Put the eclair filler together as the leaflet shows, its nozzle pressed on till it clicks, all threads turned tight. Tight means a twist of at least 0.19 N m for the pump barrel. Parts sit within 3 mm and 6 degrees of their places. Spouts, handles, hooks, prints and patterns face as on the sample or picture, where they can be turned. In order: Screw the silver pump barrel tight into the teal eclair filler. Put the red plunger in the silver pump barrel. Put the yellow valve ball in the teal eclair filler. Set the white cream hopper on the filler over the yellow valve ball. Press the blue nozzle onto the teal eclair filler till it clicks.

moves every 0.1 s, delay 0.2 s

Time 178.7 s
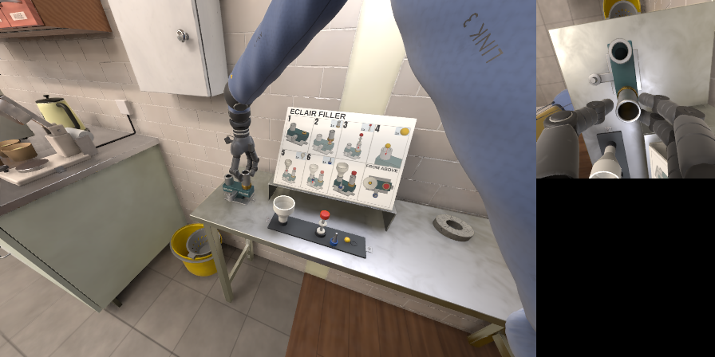C535 R476609412500600500550500586037t500469676i515530678m485529678e534465326

R499498499500501500500i500496500m500501500
R499499499500509500500t500504501i500496501m500501500e514512513
R498499499500521500500t500499500i500501500m500499499e527521523
R499500499500535500500t500502499i500498499m500495499e530527526
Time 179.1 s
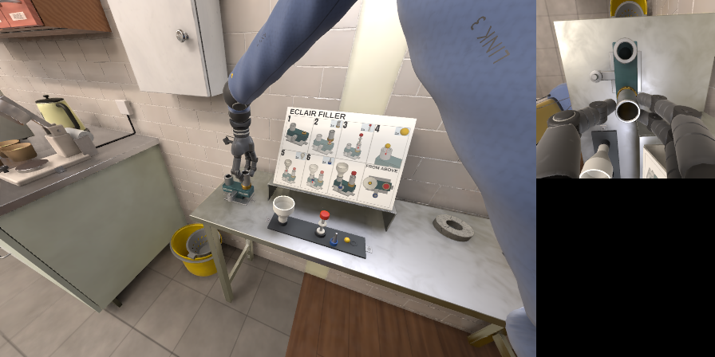C535 R476609412500600500547500588032t500473676i515527678m485527678e537467328

R499500500500547500500t500505498i500495498m500492498
R499499499500553500500t500508498i500493498m500491498
R498498499500555499500
R498499500500555499500
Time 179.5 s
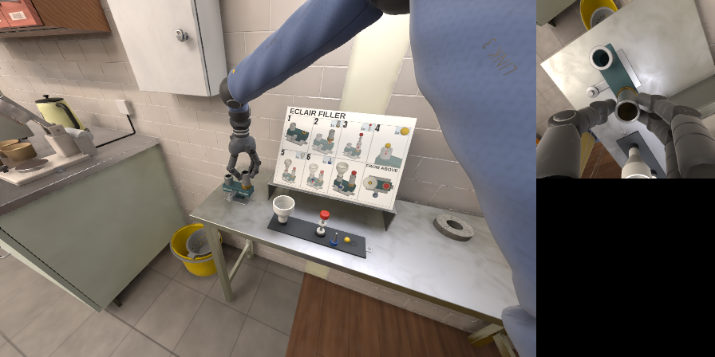C535 R475609412499600500587500550029t500474676i515526678m485526678e549475336

R498499500500555500500t500508497i500494498
R499499500500555500500
R500499500500555500500
R500499500500552500500
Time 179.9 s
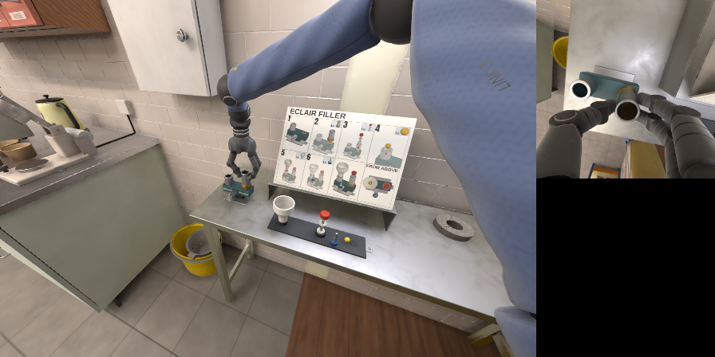C535 R476610413500600500596500471028t500475676i515525678m485525678e556483343

R500499500500547500500e506517510
R500498499500544500500e501510506
R500498499500546499500
R500498499500550500500
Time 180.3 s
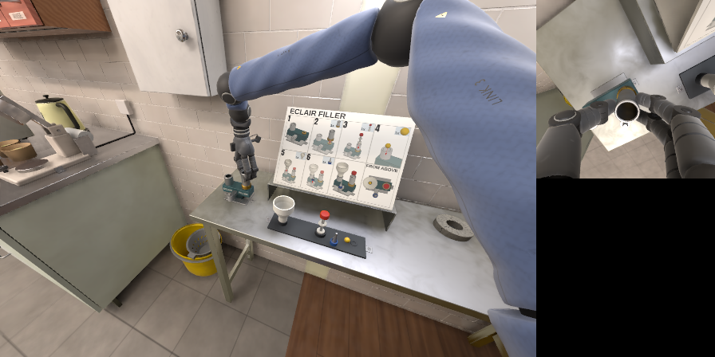C535 R476610413500600500551500414028t500474676i515525678m485525678e561492348

R501499499500552500500e507520510
R501499498500552500500
R500498498500551500500
R500498498500550500500e504518508
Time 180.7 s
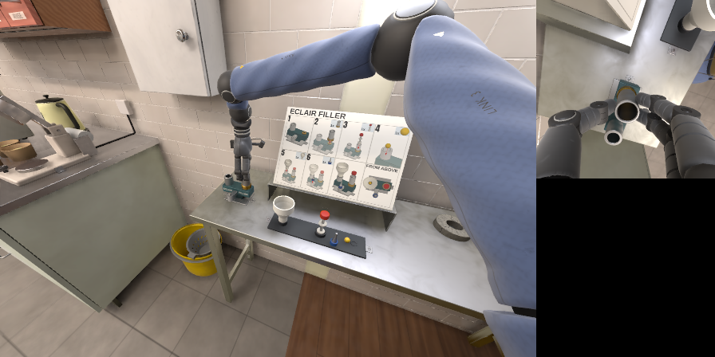C535 R476610413500600500480500402028t500474676i515525677m485524678e565498351

R500499497500550500500
R500498497500550500500
R500498497499550500500e502516506
R500498497499550500500
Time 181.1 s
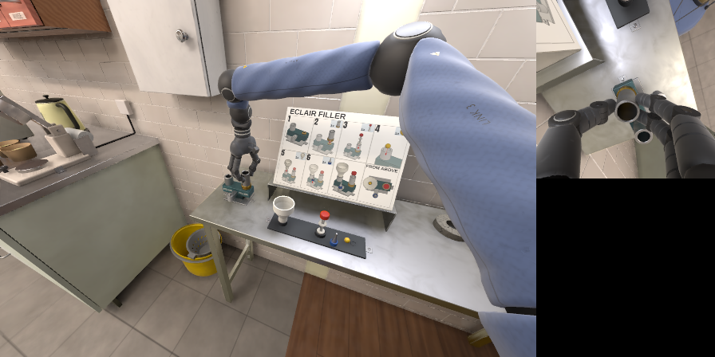C535 R477610413500600501419500441028t500474676i515525677m485524678e568505354

R499499496500550500500
R499499496500547500500e498509504
R498498497500545500500e495496499
R498498497500544500500
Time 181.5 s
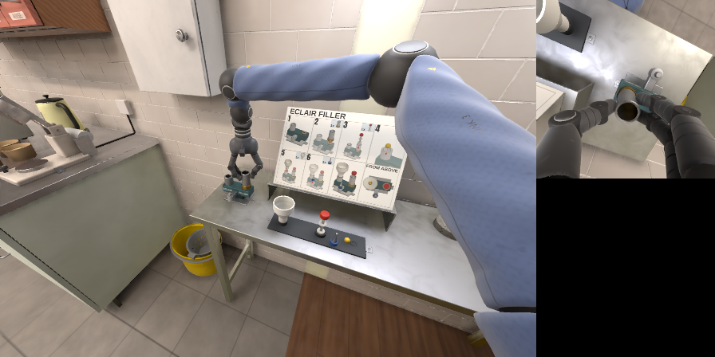C535 R477610412500600500401499511028t500475676i515525677m485525678e570511356

R498498497500544500500e497507503
R498499497499544500500e495499500
R497499497499546500500e495499500
R497498497500548500500
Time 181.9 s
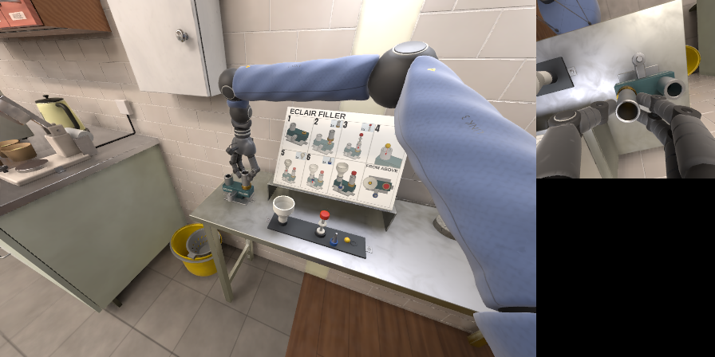C535 R477610412500600500428500569028t500475676i515526678m485525678e570512356

R497498498500544500500e494498500
R497499498500535500500e491482494
R497498498500521500500e492483494
R498498498500508500500
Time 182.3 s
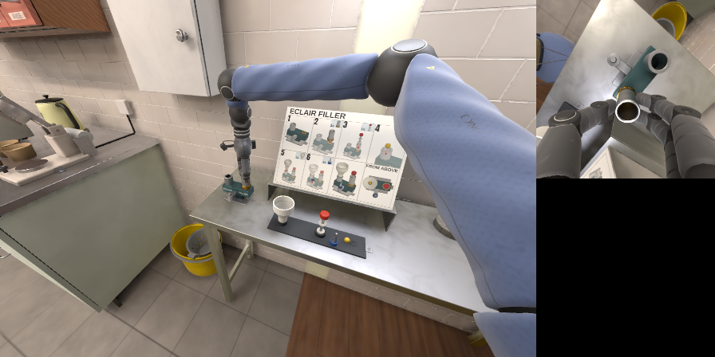C535 R476610411500600500485500599028t500475676i515526678m485525678e569511356

hold
hold
Rt500504499i500496499m500496499e497499500
R498498498500499500500t500501500i500499500m500499500e496495498
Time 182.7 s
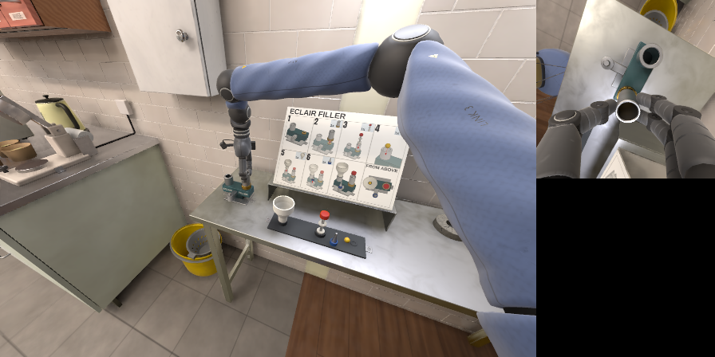C535 R476610412500600500498500600028t500475676i515526678m485525678e567506354

R498498498500498500500t500499500i500501500m500501500e496496499
R498498499500496500500t500497500i500503500m500503500e497499500
R499499499500485500500t500496500i500503500m500503500e497498499
R500499499500473500500t500494500i500505500m500505500
